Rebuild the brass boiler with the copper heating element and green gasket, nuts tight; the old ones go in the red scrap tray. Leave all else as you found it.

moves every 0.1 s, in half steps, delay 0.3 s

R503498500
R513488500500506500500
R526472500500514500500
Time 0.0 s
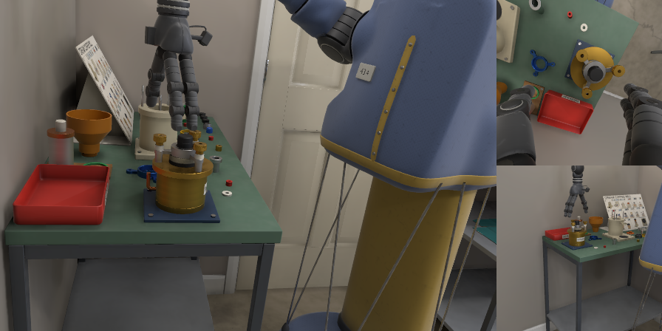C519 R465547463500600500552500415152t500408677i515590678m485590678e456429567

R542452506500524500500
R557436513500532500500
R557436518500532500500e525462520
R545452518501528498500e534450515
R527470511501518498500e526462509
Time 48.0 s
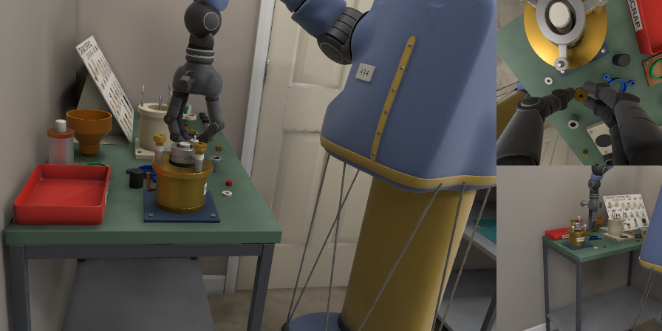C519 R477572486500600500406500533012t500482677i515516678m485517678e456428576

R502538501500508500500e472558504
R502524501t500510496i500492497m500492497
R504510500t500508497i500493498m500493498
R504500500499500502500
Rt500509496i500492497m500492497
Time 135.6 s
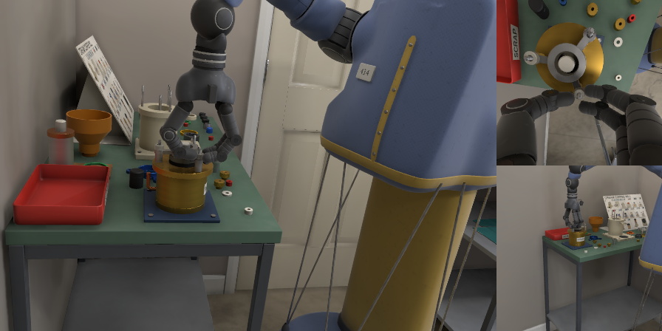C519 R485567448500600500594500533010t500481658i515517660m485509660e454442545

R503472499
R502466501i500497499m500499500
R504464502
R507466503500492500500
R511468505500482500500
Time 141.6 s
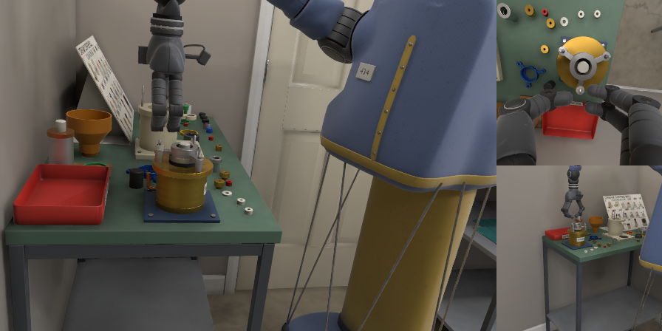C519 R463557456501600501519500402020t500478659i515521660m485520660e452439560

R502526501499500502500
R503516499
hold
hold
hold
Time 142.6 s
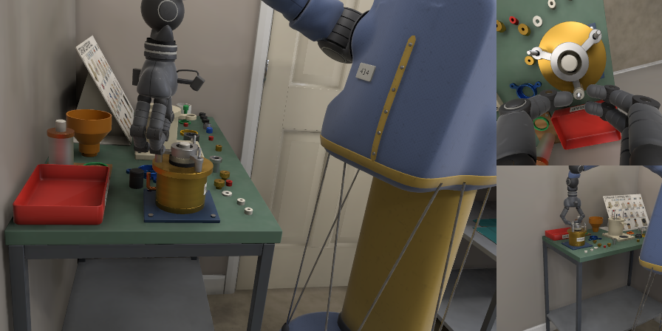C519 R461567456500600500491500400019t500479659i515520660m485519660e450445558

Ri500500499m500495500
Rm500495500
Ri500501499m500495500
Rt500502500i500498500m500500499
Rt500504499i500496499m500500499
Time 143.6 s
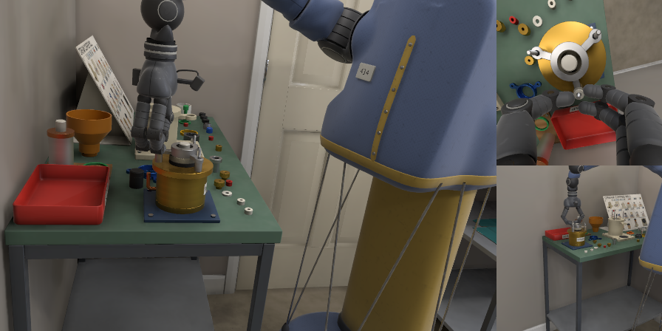C519 R461567456500600500491500400009t500481659i515515660m485509659e450445558

R506464500500496500500
R509464499500490500500
R521464496500486500500e512476496
R539470494500480500500e515476491
R559480492500476500500e513484484
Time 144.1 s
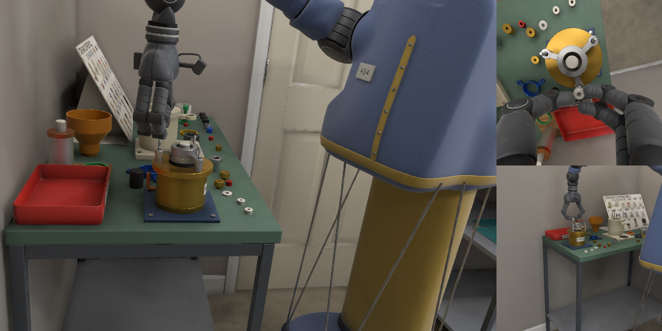C519 R462558456500600500494500400008t500482659i515515661m485509659e451441559

R575492490500476500500e512490477
R584502489501478498500
R586514490501478498500
R582526490500480500500
R577534491500482500500e504512458
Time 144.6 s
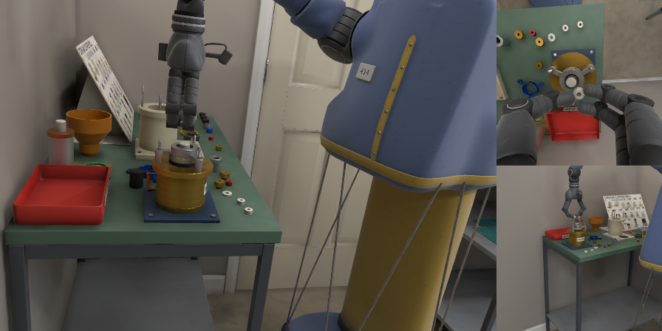C519 R476553454500600500513500401008t500482659i515515661m485508659e455435557

R573542491501482498500
R568550493501482498500
R559560494500482500500
R548568494500482500500e497536455
R536574496498484499500
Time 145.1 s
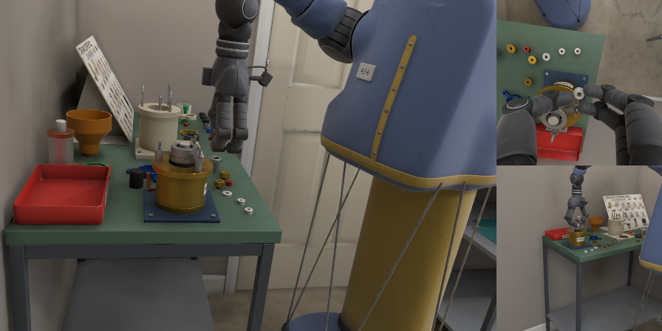C519 R496563451500600500531500405008t500482659i515515661m485508659e457436546

R528576496498486499500
R518578499500488500500
R509574499500490500500e489550474
R506562500e490542483
R504548500e490536487
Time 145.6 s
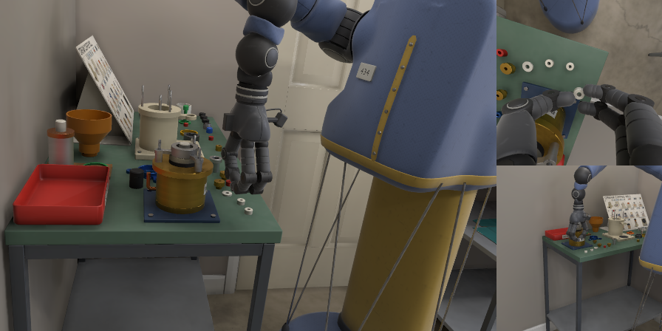C519 R506583450500600500545500411008t500482659i515515661m485508659e456447533

R503532499e493526491
R502526501
R502514501
hold
hold
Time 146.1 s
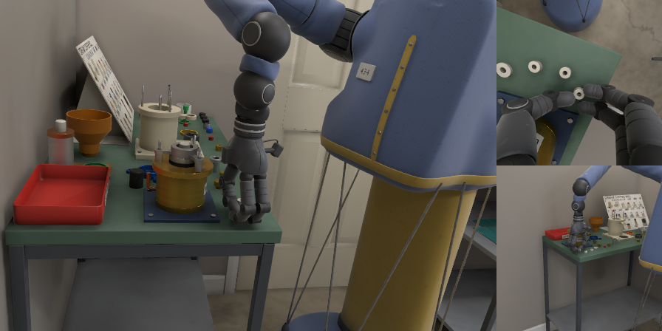C519 R507597450500600500548500412008t500482659i515515661m485508659e454457527

R503498499
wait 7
Rt500501499i500497498
Rt500501500i500499499
R503500499t500499500i500501500
Rt500498500i500502500m500502500
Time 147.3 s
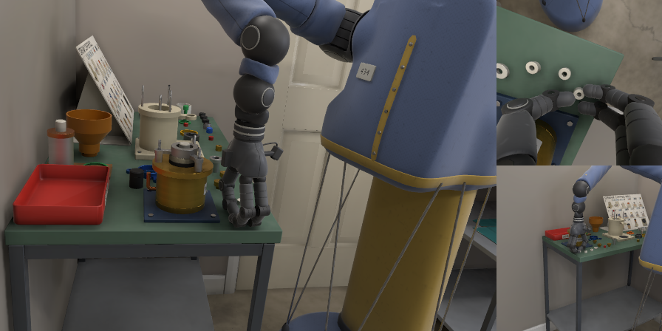C519 R507598450500600500548500412007t500482659i515515660m485508659e454459527

R502500501t500497500i500503500m500504500
Rt500496500i500504500m500505500
Rt500495500i500506500m500510500
Rm500508501
Rt500496501i500504501m500506501
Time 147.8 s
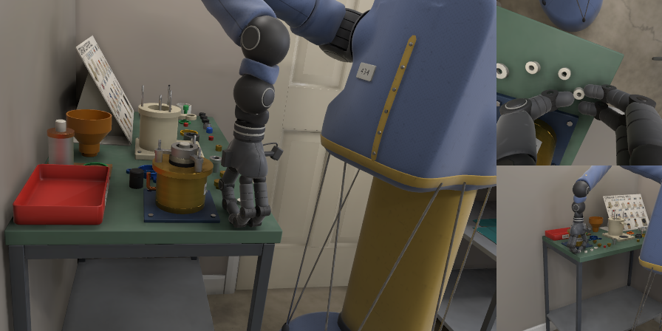C519 R507598450500600500548500412011t500480658i515516660m485510659e454459527

Ri500503501
R503498499m500502501
R503490499m500502501
R503478499
R503468499t500503500i500498500m500501500
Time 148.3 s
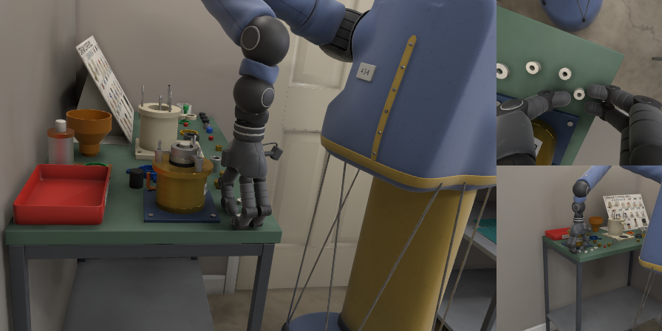C519 R507598450500600500548500412023t500475658i515522660m485519660e453459527

R503466499t500504500
R502468501
R502470501
R503480499i500499500
hold
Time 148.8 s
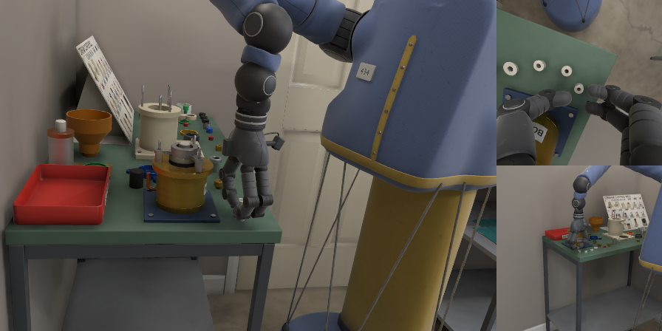C519 R507592450500600500548500412022t500477659i515522660m485521660e454455529

hold
R503498499
hold
Rt500495505i500506505m500505505
Rt500477516i500524516m500524516
Rt500454520i500550520m500549520
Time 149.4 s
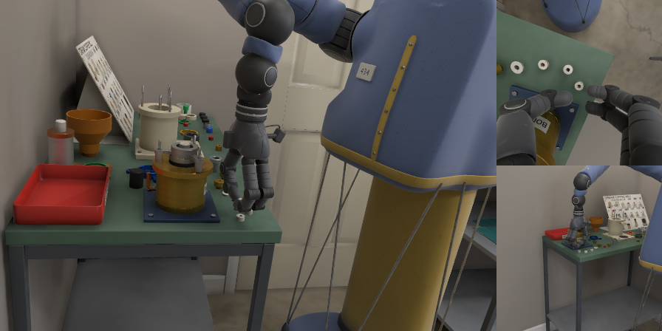C519 R507588450500600500548500412020t500478659i515520660m485521660e454453530

Rt500442512i500558512m500558512
Rt500455502i500540503m500540503
Rt500474497i500523497m500524497
Rt500490497i500510497
hold
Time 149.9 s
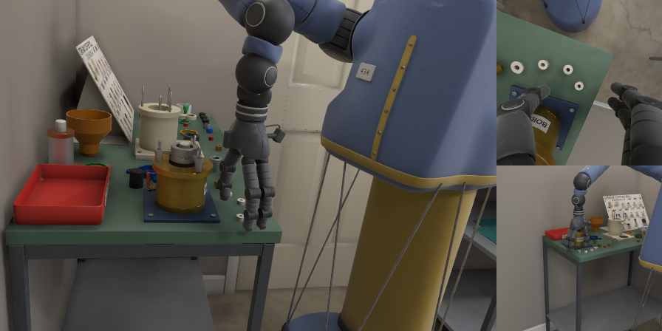C519 R507588450500600500548500412128t500425680i515575681m485575681e454453530

R502496501t500501499i500499499m500499499
R502478501t500510500i500489500m500490500e503484508
R503456499t500512500i500488500m500489499e507470514
R504440500t500511500i500489500m500490500e509464519
R504436500t500508499i500489499m500490499e508464523
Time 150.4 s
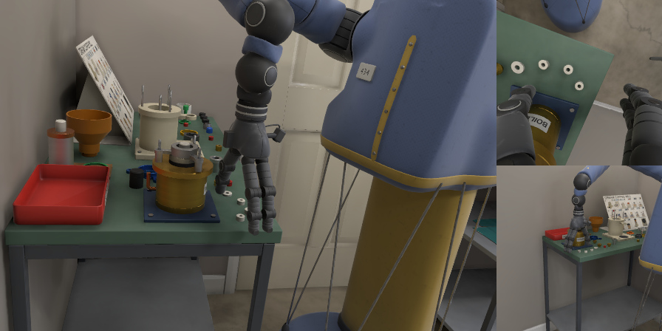C519 R507588450500600500548500412152t500409677i515589678m485589679e454453530

R501432498t500506500i500489500m500489500e510462523
R501432498t500505500i500488500m500489500e510462523
R501434498500498500500t500506500i500488500m500489500e510464523
R498434499500496500500t500507500i500488500m500489500e512462524
R488438504502492501500t500508500i500488500m500489500
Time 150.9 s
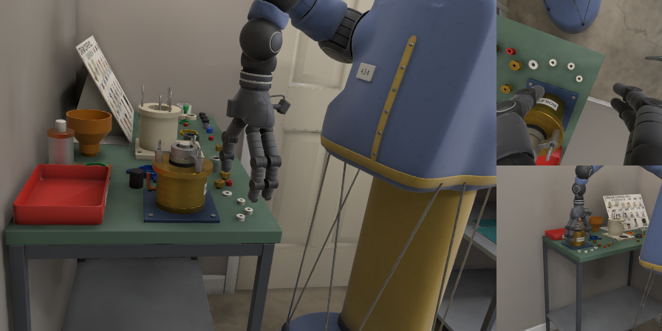C519 R507572450500600500548500412120t500426677i515568678m485569678e457442535

R476440505503490499500t500509500i500488500m500488500
R464450509501490498500t500509500i500488500m500488500
R453460513500490500500t500509500i500488500m500488500
R446472515500492500500t500509500i500490500m500488500
R445480514500492500500t500509500i500495500m500495500e495490539
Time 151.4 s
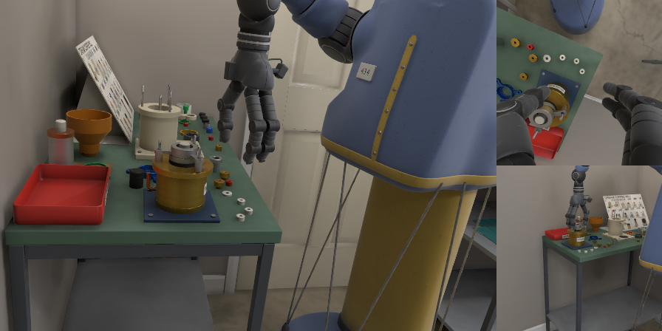C519 R503555451500600500553500415091t500437677i515550678m485553678e460432543

R441490517502490501500t500510500i500496500m500495500
R441496517501488503500t500511500m500496500
R442502515499488502500t500502500i500499500m500499500
R444508516499488502500t500502499i500496499m500495499
R458520513500490500500t500505500i500499500m500499500
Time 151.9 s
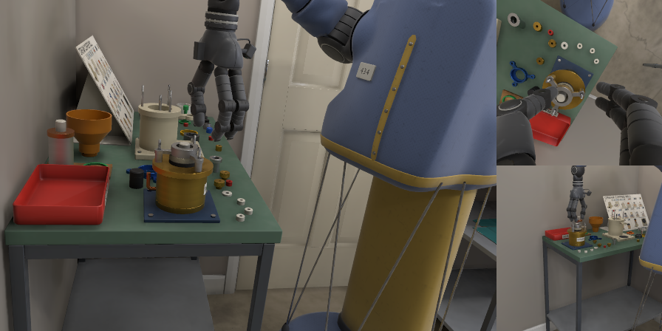C519 R487550456501600500561500421066t500452677i515539678m485541678e459429554

R477530508500490500500t500505500m500499500
R493538501t500505500e492518493
R501538498501498503500i500499500m500498500e493518486
R504532500i500501500m500501500e489522489
R504524500m500501500e489520495
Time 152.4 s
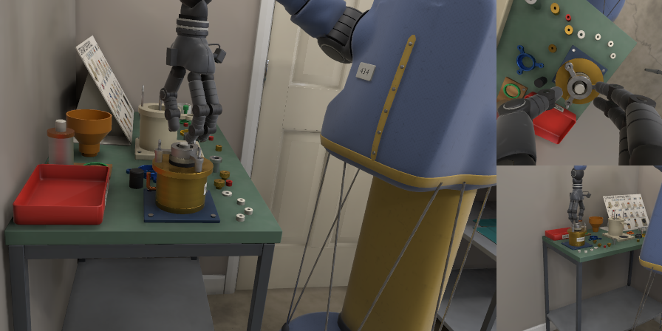C519 R475556459501600500569499427056t500459677i515537678m485537678e455432560

R502514501i500501500m500501500e492514499
R502504501e496508500
Re497504501
hold
Rt500503500i500498500m500497500
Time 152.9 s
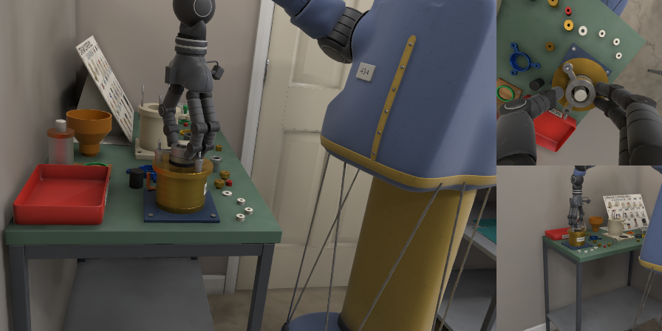C519 R475563459500600500569500427055t500460677i515538678m485538678e454436558

Rt500505500i500495500m500495500
Rt500505500m500495500
Rt500505500i500495500m500495500
Rt500505500i500495500m500501500
Rt500511497i500492498m500492498
Rt500525491i500481494m500480494
